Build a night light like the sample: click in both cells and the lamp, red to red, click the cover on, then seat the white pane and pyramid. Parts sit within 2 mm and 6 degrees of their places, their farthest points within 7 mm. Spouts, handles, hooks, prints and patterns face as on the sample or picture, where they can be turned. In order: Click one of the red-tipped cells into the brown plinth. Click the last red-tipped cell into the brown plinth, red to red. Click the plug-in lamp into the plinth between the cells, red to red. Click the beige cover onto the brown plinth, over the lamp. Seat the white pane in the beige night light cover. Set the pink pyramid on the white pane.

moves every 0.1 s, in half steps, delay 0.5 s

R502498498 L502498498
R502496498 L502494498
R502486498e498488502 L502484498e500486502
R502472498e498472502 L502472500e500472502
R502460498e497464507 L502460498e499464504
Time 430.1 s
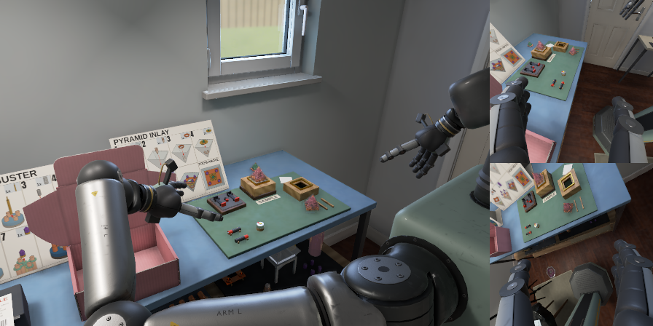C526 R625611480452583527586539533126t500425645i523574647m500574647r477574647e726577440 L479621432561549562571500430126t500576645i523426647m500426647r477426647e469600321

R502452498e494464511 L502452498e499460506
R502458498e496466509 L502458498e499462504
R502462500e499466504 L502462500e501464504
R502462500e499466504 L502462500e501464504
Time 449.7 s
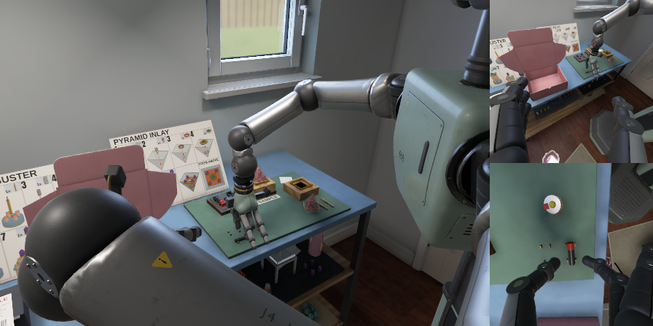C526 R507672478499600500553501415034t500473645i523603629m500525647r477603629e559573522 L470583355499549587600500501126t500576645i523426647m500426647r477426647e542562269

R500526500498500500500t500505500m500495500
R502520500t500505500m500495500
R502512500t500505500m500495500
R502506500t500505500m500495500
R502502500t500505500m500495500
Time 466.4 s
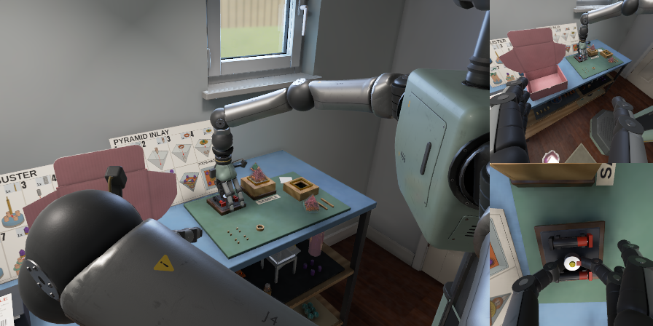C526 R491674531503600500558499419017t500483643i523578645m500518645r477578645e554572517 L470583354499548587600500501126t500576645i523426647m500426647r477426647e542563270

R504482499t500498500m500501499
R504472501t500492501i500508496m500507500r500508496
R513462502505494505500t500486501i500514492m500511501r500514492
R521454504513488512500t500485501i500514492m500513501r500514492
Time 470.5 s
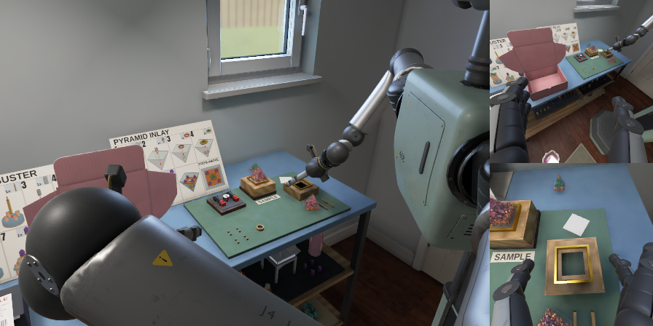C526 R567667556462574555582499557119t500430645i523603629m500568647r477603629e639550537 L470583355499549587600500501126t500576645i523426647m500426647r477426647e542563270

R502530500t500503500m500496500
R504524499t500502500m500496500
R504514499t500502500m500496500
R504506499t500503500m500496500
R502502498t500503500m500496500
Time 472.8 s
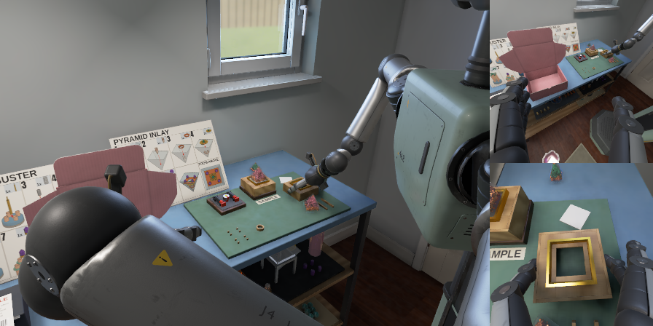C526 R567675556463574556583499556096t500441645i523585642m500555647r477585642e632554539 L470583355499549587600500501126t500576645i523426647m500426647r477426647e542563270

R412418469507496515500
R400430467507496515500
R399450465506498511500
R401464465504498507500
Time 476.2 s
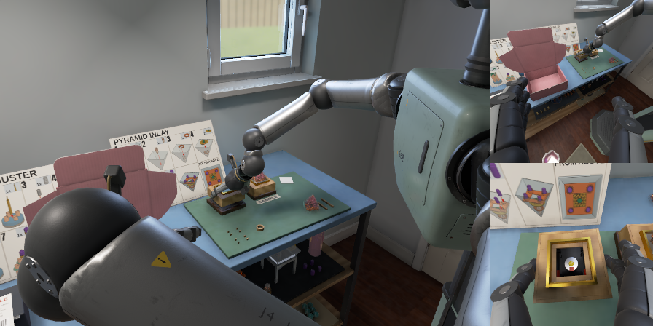C526 R493669530462574555582499557096t500441645i523579645m500555647r477579645e573575530 L470583355499549587600500501126t500576645i523426647m500426647r477426647e542562269

R502522500
R502528502
R502530502497500496500
R504534501
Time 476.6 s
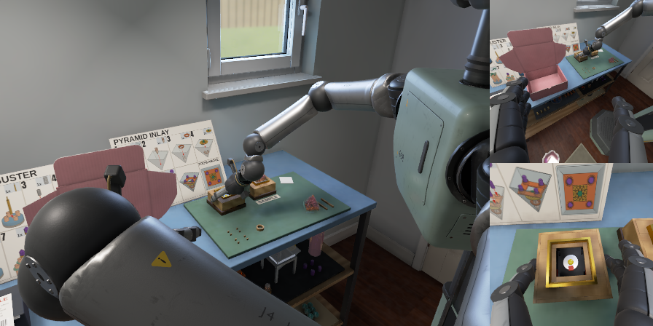C526 R492672530462574556582499557096t500441645i523579645m500555647r477579645e573576529 L470583355499549587600500501126t500576645i523426647m500426647r477426647e542562269

hold
hold
R506518501497500496500t500521501i500499500m500464499r500499500
R506506501t500507501m500488502
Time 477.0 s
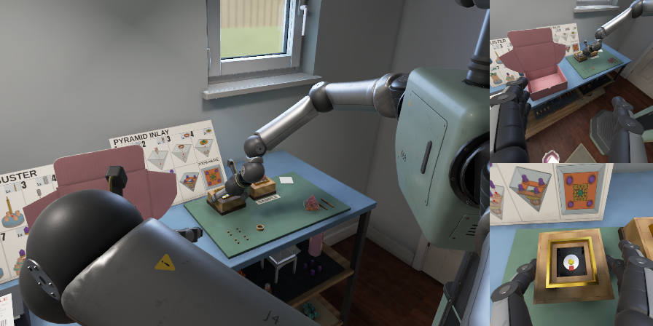C526 R492672530462573556582499557096t500443645i523579645m500556646r477579645e572577529 L470583354499548588600500501126t500576645i523426647m500426647r477426647e542562270

R506500501t500499500i500501500m500500501r500501500
R506498501i500501500m500501500r500501500
R506494501
R506492499t500500501m500501500
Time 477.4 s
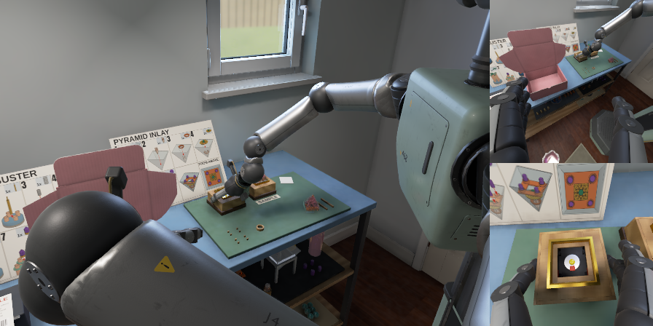C526 R492672530462573556582499557096t500443645i523579645m500557645r477579645e572577529 L470583354499548588600500501126t500576645i523426647m500426647r477426647e541562270

R504486499t500498501m500503500
R502480500t500493501i500508496m500507500r500508496
R502470500t500489500i500514492m500507500r500514492
R502464500t500491500i500514492r500514492
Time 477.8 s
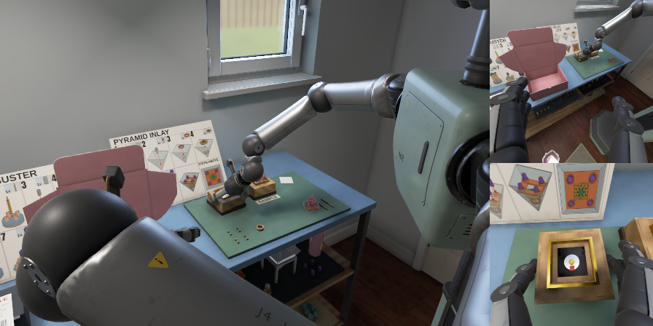C526 R492672530463575555582499557100t500441645i523579645m500559646r477579645e573577529 L469583355499549587600500501126t500576645i523426647m500426647r477426647e542562269

R502466502t500496500i500513491m500502501r500513491
R502478500t500501500i500511492r500511492
R502490500i500509493r500509493
hold
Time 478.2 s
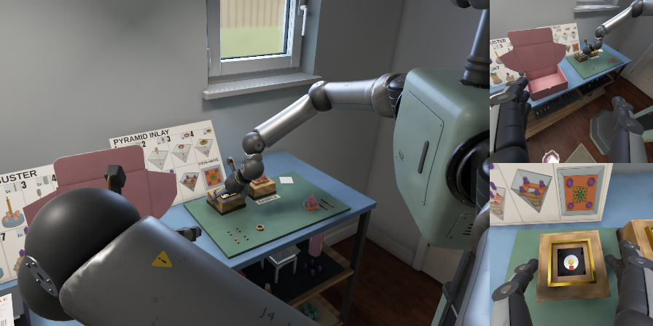C526 R493669530463575555582499557109t500437645i523582643m500563646r477582643e573575530 L470583355499549587600500501126t500576645i523426647m500426647r477426647e542562269

R502498500
Ri500501499r500501499
R502496500m500499500
R504486501500500502500t500504500m500495500
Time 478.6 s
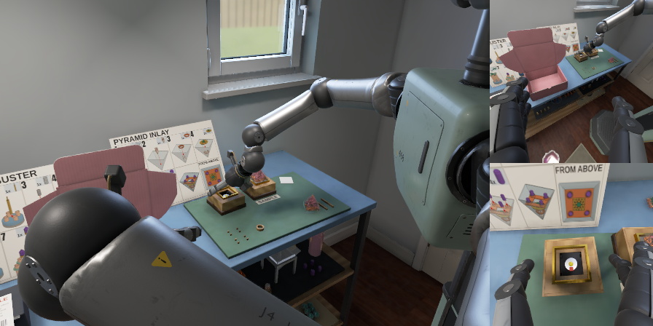C526 R493663530463575555582499557118t500431645i523600632m500567647r477600632e574573531 L470583355499549587600500501126t500576645i523426647m500426647r477426647e542562269

R511474502501502504500t500507500m500492500
R534462506504504511500t500510500m500490500
R558456513506506519500t500509500m500489500
R587460526502508522500t500507500m500489500
R605466538497512525500t500506500m500489500
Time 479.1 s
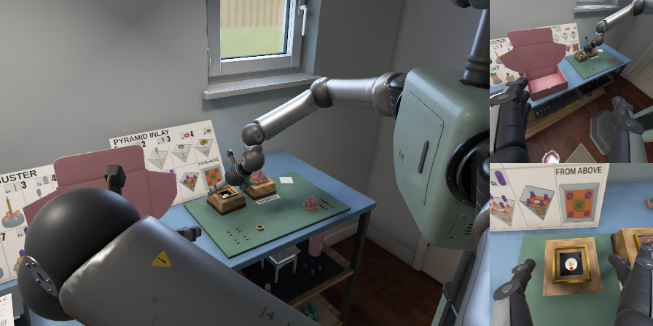C526 R493661530462574555582499557112t500434645i523601631m500564647r477601631e575573531 L470583355499549587600500501126t500576645i523426647m500426647r477426647e542562269

R612478549488514521500t500506499m500489500
R609490558480516514500t500507499m500489500
R603498569473516505500t500508499m500495500
R599506578465518499500t500508500m500496500
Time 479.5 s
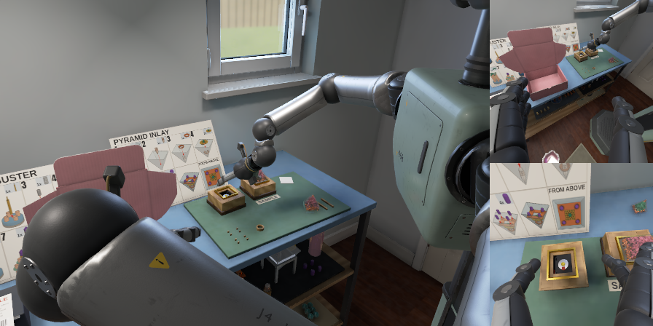C526 R507653534456567559585510553090t500443646i523601631m500551647r477601631e588569537 L470583355499549587600500501126t500576645i523426647m500426647r477426647e542562269

R588512584457518490500t500509500m500498500e589466486
R581520588454520483500t500499500m500496499e556486487
R570526588452520475500t500507500i500499500m500483497r500499500
R560534586451518469500t500499500i500502498m500499500r500502498
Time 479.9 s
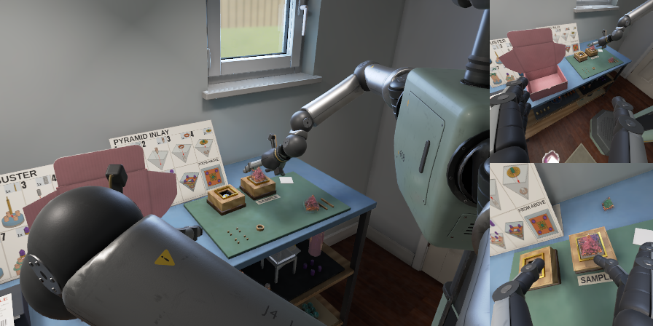C526 R530651548457573553589524539073t500450645i523601631m500541647r477601631e619558541 L470583355499549587600500501126t500576645i523426647m500426647r477426647e542562269

R543538575455516470500t500503500i500502498m500503501r500502498
R532542561462514471500t500503500m500504501
R523546546470510473500i500504496m500504500r500504496
R515546536478508480500t500503500
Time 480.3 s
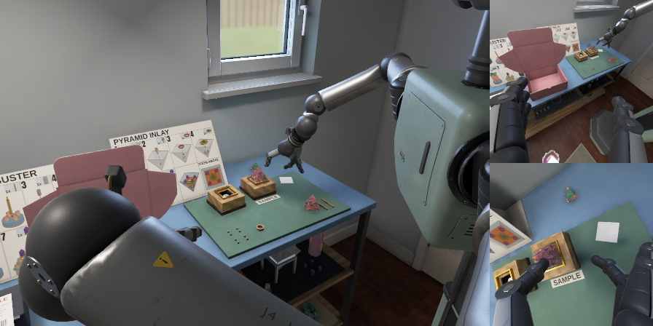C526 R547657567475592529596521517059t500455645i523599632m500532645r477599632e632554539 L470583355499549587600500501126t500576645i523426647m500426647r477426647e542562269

R511538522487506488500
R508526509495502495500
R506512501500500498500
hold
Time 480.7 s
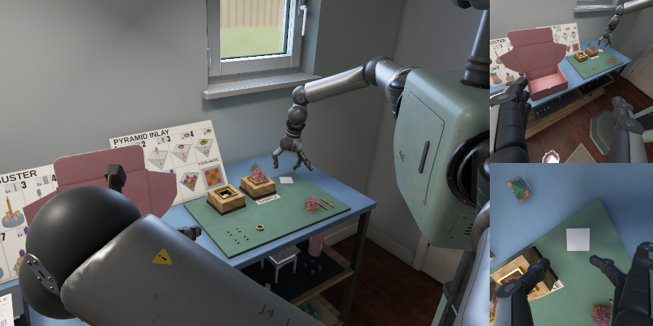C526 R553665578494600506600506505061t500458645i523600632m500536647r477600632e615559541 L470583355499549587600500501126t500576645i523426647m500426647r477426647e542562270

hold
R500500500
hold
hold
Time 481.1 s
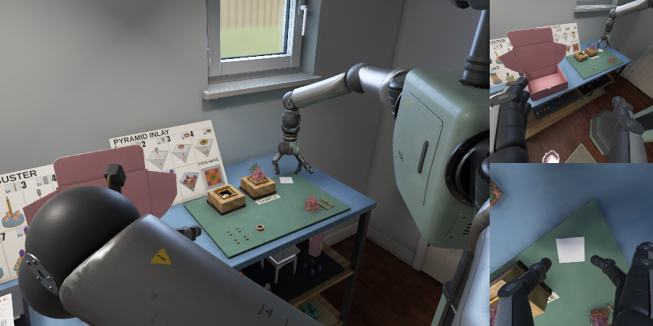C526 R555672581500600500600500503061t500459645i523600632m500538646r477600632e606563541 L470583355499549587600500501126t500576645i523426647m500426647r477426647e542562269

R502496498
hold
hold
hold
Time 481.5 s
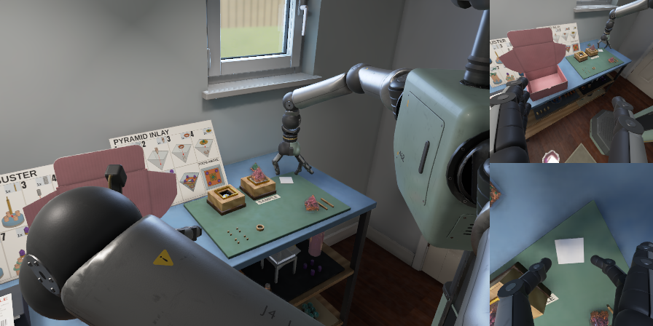C526 R555672581500600500600500503061t500459645i523600632m500538646r477600632e606563541 L470583355499549587600500501126t500576645i523426647m500426647r477426647e542562269

R502508498t500502500i500503497m500498500r500503497
R502518498t500505500m500495500
R502524498
R502522498t500505500m500495500
R500516498t500505500m500495500
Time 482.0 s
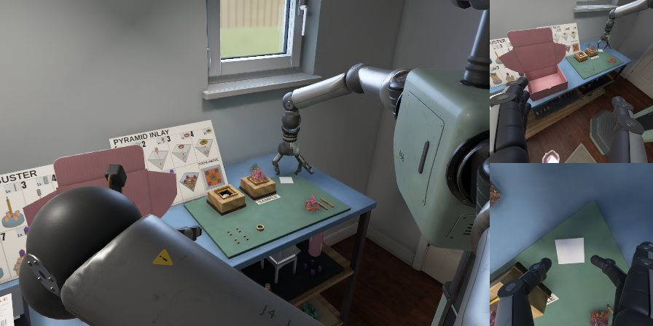C526 R555672581500600500600500503061t500459645i523600632m500538646r477600632e606563541 L470583355499549587600500501126t500576645i523426647m500426647r477426647e542562269

R502510498t500505500m500495500
R504504499t500505500m500495500
R502500500t500505500m500495500
Rt500506500m500495500
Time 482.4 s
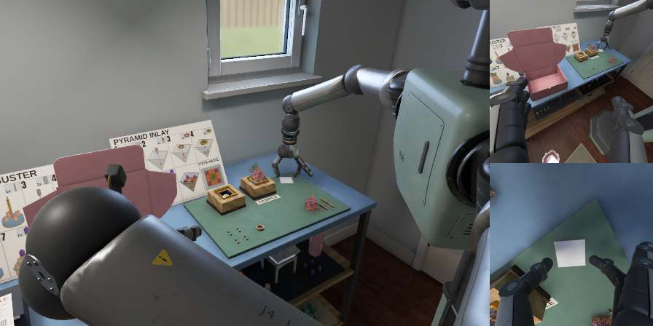C526 R555677581500600500600500503054t500463645i523599632m500535646r477599632e604565541 L470583355499549587600500501126t500576645i523426647m500426647r477426647e542562269

R502498498t500506500m500495500
Rt500506499m500495500
Rt500506500m500501500
Rt500506500
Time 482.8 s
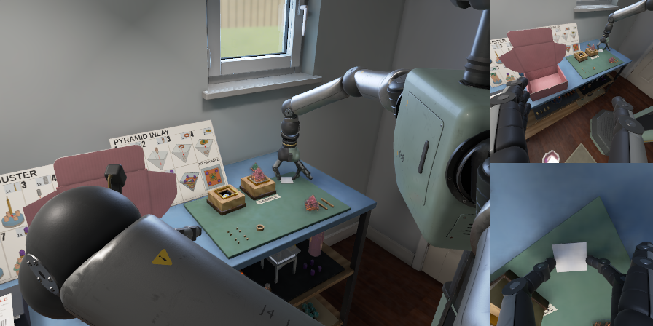C526 R555679581500600500600500503044t500467645i523599633m500529646r477599633e603566540 L470583355499549587600500501126t500576645i523426647m500426647r477426647e542562269

Rt500505500m500501500
Rt500506500
Rt500506500
Rt500503499m500495499
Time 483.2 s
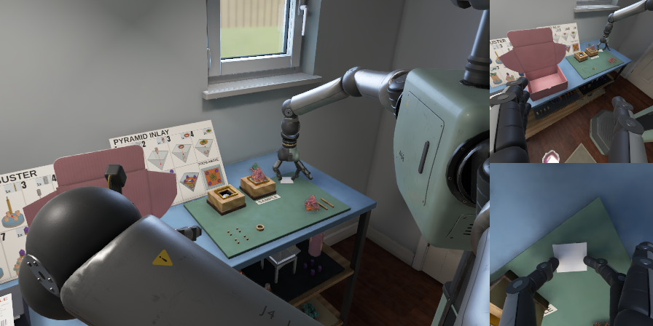C526 R555679581500600500600500503036t500472645i523599633m500527647r477599633e603566540 L470583355499549587600500501126t500576645i523426647m500426647r477426647e542562269

Rt500507497i500501499m500488497r500501499
Rt500511496i500498502m500482495r500498502
Rt500512496i500495504m500482495r500495504
R504488497i500494504r500494504
R503476493502504502500i500494504r500494504
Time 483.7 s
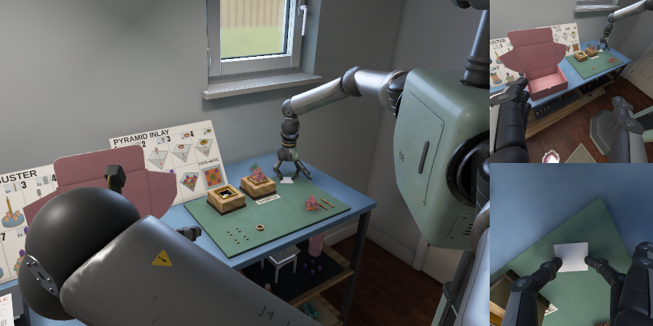C526 R554679581499600500600501503034t500477646i523599633m500528647r477599633e603566540 L470583355499549587600500501126t500576645i523426647m500426647r477426647e542562269

R500462480505512507500i500494504r500495504
R500452459511522512500i500493504r500493504
R498448439516536517500
R490452427517548523500i500495503r500496502
R481456414514560528500i500494503r500495502
R471460408510570531500r500495503
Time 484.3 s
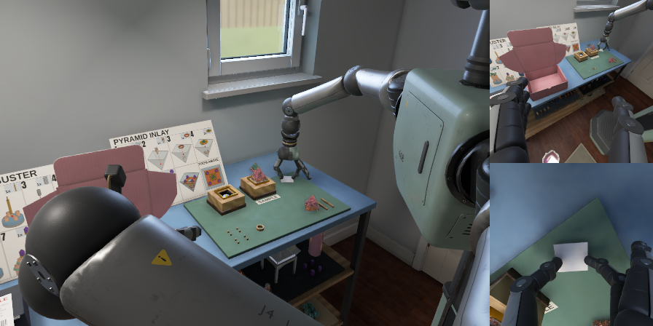C526 R555676580499600501600501501034t500476645i523591638m500528647r477591638e608563541 L470583355499549587600500501126t500576645i523426647m500426647r477426647e542562269

R461466408504574532500
R456470413498576533500i500497501r500495502
R452474424492576530500i500497501r500498501
R446478431487576529500
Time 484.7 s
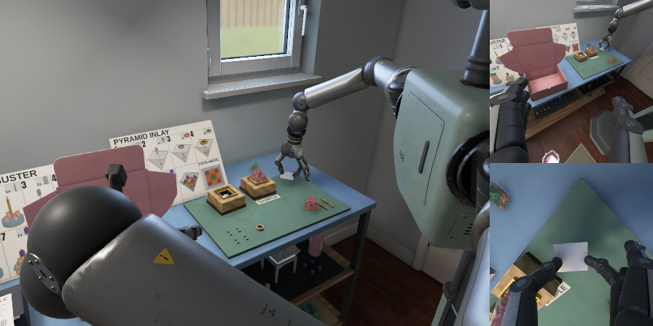C526 R552664565485597517592520466034t500476645i523584642m500528647r477584642e625555540 L470583355499549587600500501126t500576645i523426647m500426647r477426647e542562269

R438482443483574526500r500499500
R431484449478576523500
R420486455475580517500e396522502
R411490461470582514500
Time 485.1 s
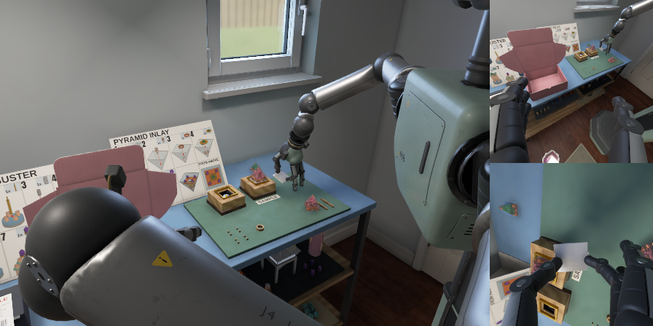C526 R544658548476593527559536428034t500476645i523579644m500528647r477579645e624555540 L470583355499549587600500501126t500576645i523426647m500426647r477426647e542562270

R402492470467584509500
R402500479465584501500
R404504490468574494500
R414508499469564490500
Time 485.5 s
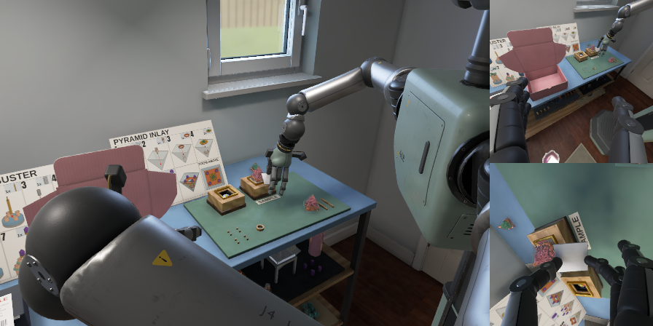C526 R527655535476593527496527404034t500476645i523578645m500528647r477577645e608560541 L470583355499549587600500501126t500576645i523426647m500426647r477426647e542562269

R432514505475550489500
R446520507482538489500e406510449
R467522507488524492500e433502458
R485516505495512497500e462500475
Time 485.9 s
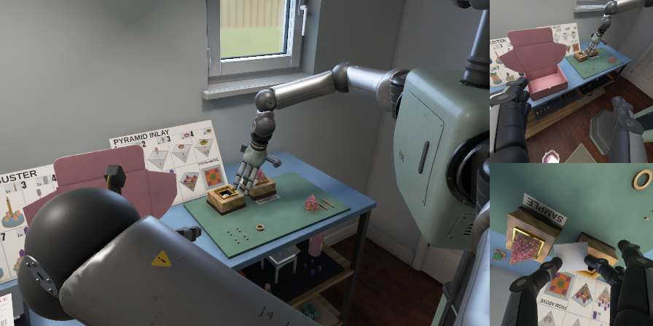C526 R505654530488598515441505420034t500476645i523578645m500528647r477577645e582564536 L470583355499549587600500501126t500576645i523426647m500426647r477426647e542562269

R496508503e481500487
R500502502500502500500e488496490
Re488494492
hold
